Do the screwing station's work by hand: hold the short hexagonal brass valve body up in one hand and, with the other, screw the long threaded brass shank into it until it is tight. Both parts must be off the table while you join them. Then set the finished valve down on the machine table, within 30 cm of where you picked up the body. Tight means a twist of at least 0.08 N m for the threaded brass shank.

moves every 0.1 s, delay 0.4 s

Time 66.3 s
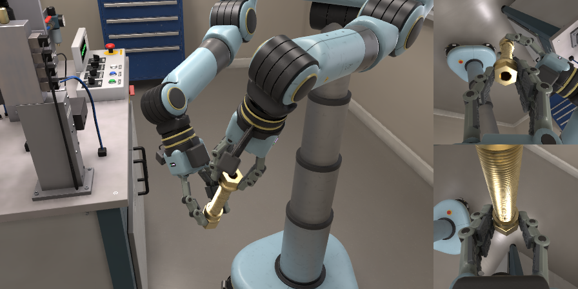C532 R500628389538585464430502429036e511560480 L508598380475592529417464542038e576546422

L500499501510461488500
L500499500512452485500
L501499501513451484500
L501499501513451484500
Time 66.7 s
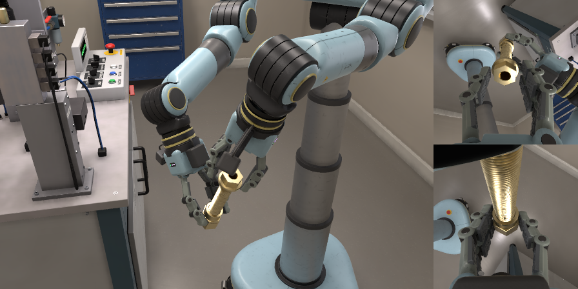C532 R500628389538585464430502429036e511560480 L508598380476592530413466536045e576546421

L501500500513450484500
L500500500513450484500
L500499501513451484500
L500499501513451484500
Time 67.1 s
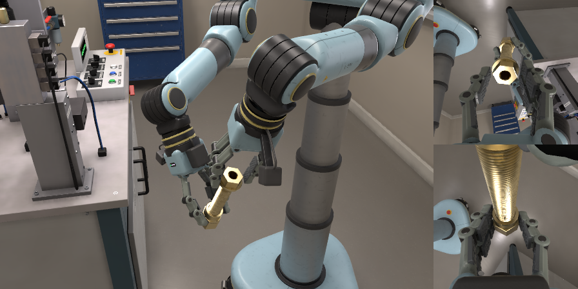C532 R500628389538585464430502429036e511560480 L508598380476592530407487465045e576546421

L501499501513450484500
L501499501513450485500
L501500501513451485500
L501499501513451484500
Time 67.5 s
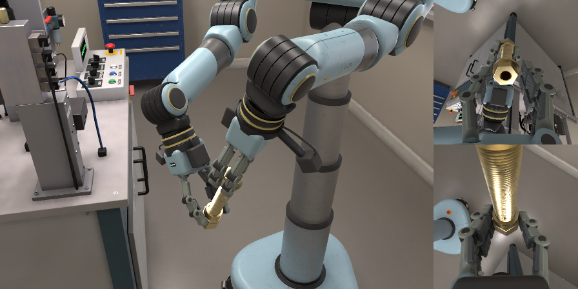C532 R500628389538585464430502429036e511560480 L508598380476592530456517412045e576545421

L500499501513450484500
L500499501513450484500
L500499501513451484500
L501499500513451484500
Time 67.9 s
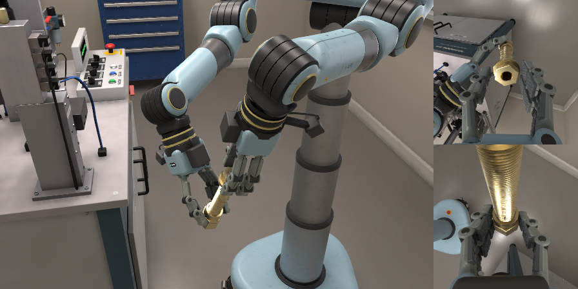C532 R500628389538585464430502429036e511560480 L508598380475592530532537413045e576546421

L501499500513450484500
L501500501513450485500
L500499501513451485500
L500499501513451484500
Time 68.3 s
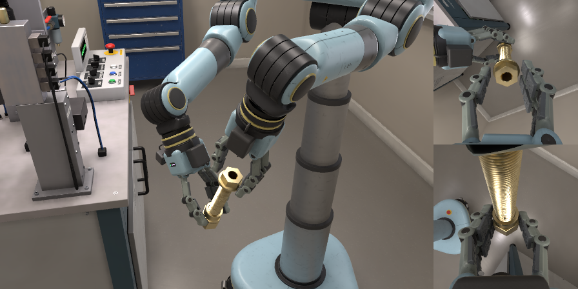C532 R500628389538585464430502429036e511560480 L508598380476592530588534467045e576545421

L500499500513450484500
L501500501513450484500
L501500501513451484500
L501499501512451484500
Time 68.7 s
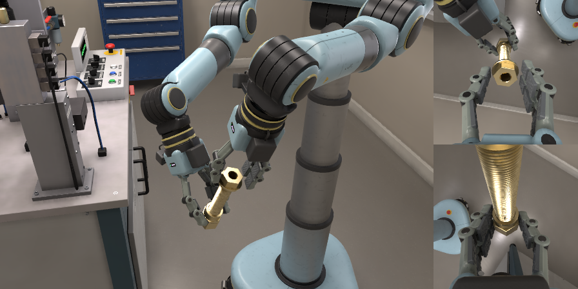C532 R500628389538585464430502429036e511560480 L508598380475592530590510542045e576545421

L500499501511454485500
L500499501507471491500
L500499500503489497500
hold
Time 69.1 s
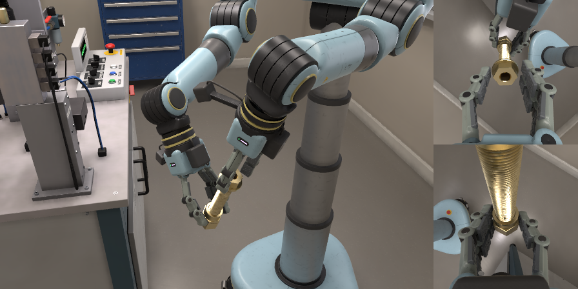C532 R500628389538585464430502429036e511560480 L508598380476592530537480591045e576546421

L501499501500501500460
L501499501500501500460
L500499501500500500460
L501499501500500500462
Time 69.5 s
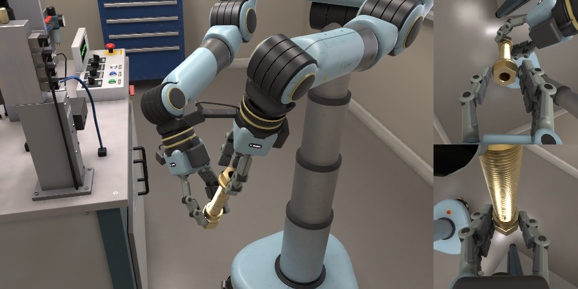C532 R500628389538585464430502429036e511560480 L508598380476592530500469595045e576545421

hold
hold
hold
hold
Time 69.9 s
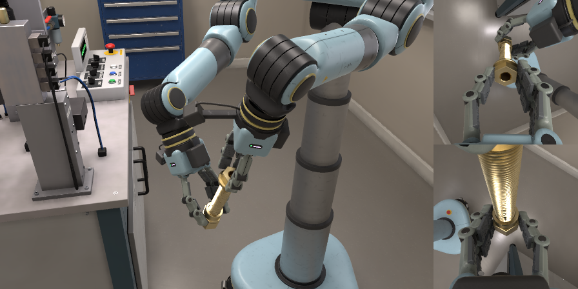C532 R500628389538585464430502429036e511560480 L508598380476592530500469595032e576545421

L500500501494521507500
L500500501489542514500
L500499501487549516500
L501499501488549516500
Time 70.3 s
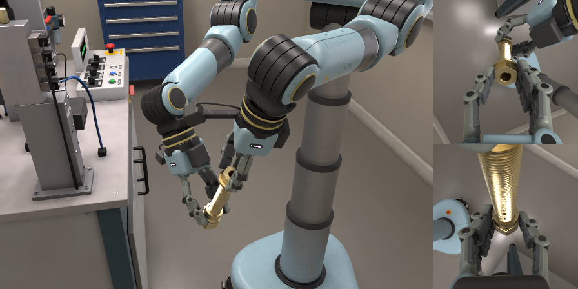C532 R500628389538585464430501429036e511560480 L508598380476592530500469595032e576546421

L501499501488550516500
L501500501488550515500
L501499502488550515500
L500499502488550515500
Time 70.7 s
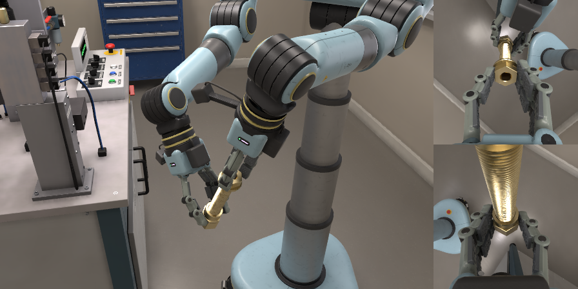C532 R500628389538585464430502429036e510560480 L508598380475593529565494576032e576546422

L501500502488550515500
L501499501487550515500
L501499501487550516500
L500499501488550515500
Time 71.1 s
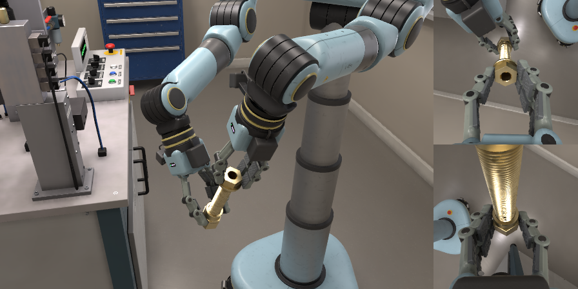C532 R500628389539585464430502429036e510560480 L508598380475592529597523511032e576546422

L500500502488550515500
L500499501487550516500
L501499502487550516500
L501499502488550516500
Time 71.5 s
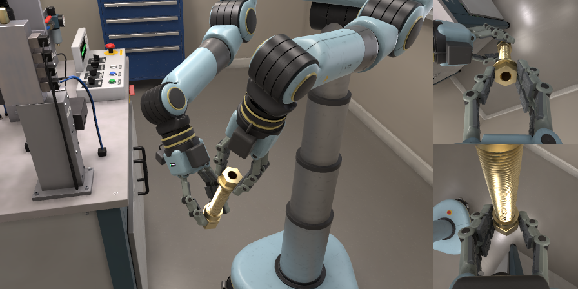C532 R500628389539585464430502429036e510560480 L508598380476592529569538439032e576546421

L500499502488550516500
L500499502488550516500
L500499502488550515500
L501500502489550515500
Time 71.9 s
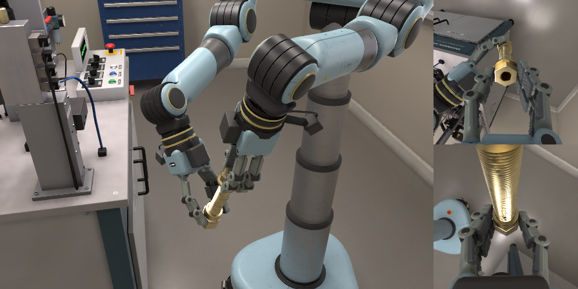C532 R500628389539585464430502429036e510560480 L508598380476593529499529404032e576546422

L501500502489550515500
L501500502488550515500
L501499502488550515500
L501499502488550515500
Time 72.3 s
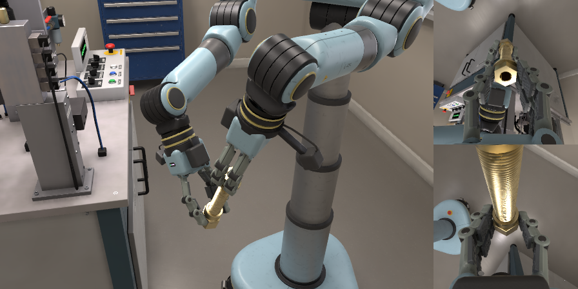C532 R500628389539585464430502429036e510560480 L508598380475593529430503429032e576546422

L501500502487550515500
L501500501488547514500
L501500501493529509500
L501499501498510503500
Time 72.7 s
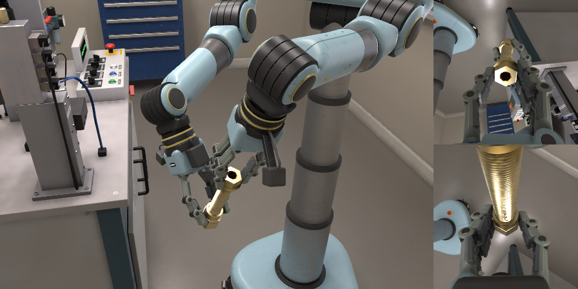C532 R500628389539585464430502429036e510560480 L508598380475592529403475497032e576546422

L501499502500502500500
hold
L500500502501500500513
hold
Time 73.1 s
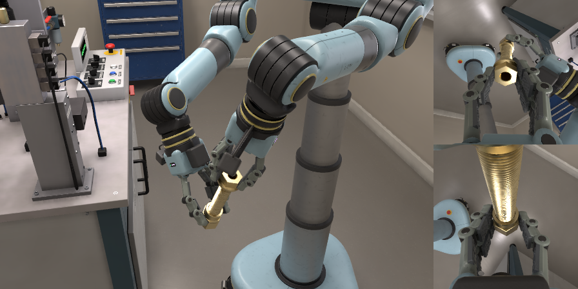C532 R500628389538585464430502429036e511560480 L508598380475592529416464541032e576546422

L501499501
hold
L501499500501497499500
L500499500505480493500
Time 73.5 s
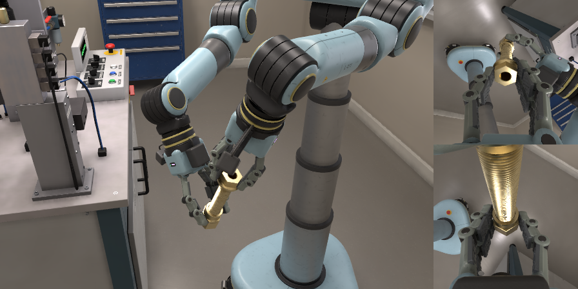C532 R500628389538585464430502429036e510560480 L508599380475592529416464542043e576546422

L500499501510461487500
L500499501513452485500
L501499501513450484500
L501499500513450484500
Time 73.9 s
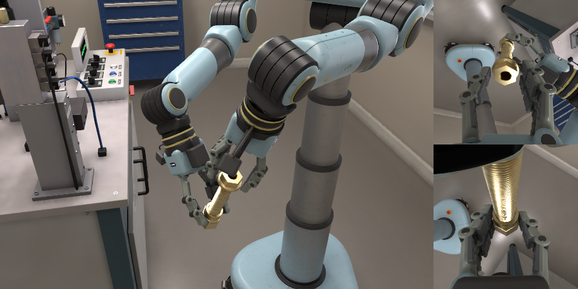C532 R500628389538585464430502429036e511560480 L508598380476592530410467530045e576546421

L501499501513451484500
L501500501513451484500
L500499501513450484500
L500499501513450484500
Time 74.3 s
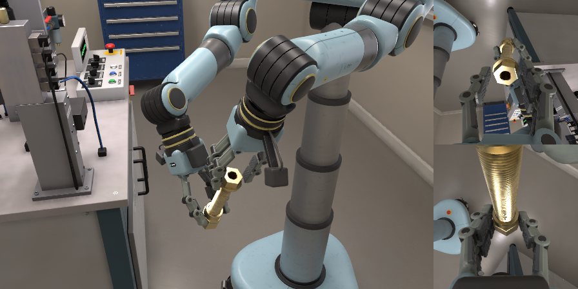C532 R500628389538585464430502429036e511560480 L508598380476592530411491456045e576546421

L500499501513451484500
L501500501513451484500
L501500501513450484500
L501499501512450484500
